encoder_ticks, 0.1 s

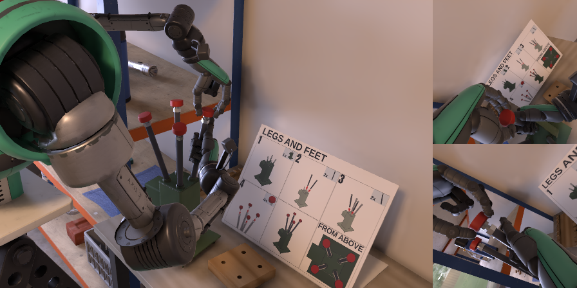R joints 17 13 -34 65 137 -41 -16, 486 47 318, -13 97 19, 98 16 -14, 0, tips 64 98 77, 23 44 56, 5 45 53, -13 44 54, -28 41 61. L joints 73 20 -78 86 56 -77 39, 512 -15 394, -17 13 -98, -89 40 21, 24, tips 16 -27 124, 24 -66 126, 6 -66 125, -9 -40 61, -21 -39 55. Torso joints 439. Base. Camera -283 -741 897, 66 58 -48, 66 -75 1
2247,2199,1667,2791,3602,1576,1863,0,64,98,77,23,44,56,5,45,53,-13,44,54,-28,41,61,2882,2277,1162,3024,2684,1174,2493,24,16,-27,124,24,-66,126,6,-66,125,-9,-40,61,-21,-39,55,439,0,0,2048

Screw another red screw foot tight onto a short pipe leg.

2248,2212,1655,2808,3590,1594,1875,0,64,96,80,23,47,56,5,47,52,-13,46,52,-28,42,60,2858,2292,1218,2946,2893,1248,2051,10,15,-35,122,23,-59,124,6,-60,123,-9,-40,58,-21,-40,53,439,0,0,2048
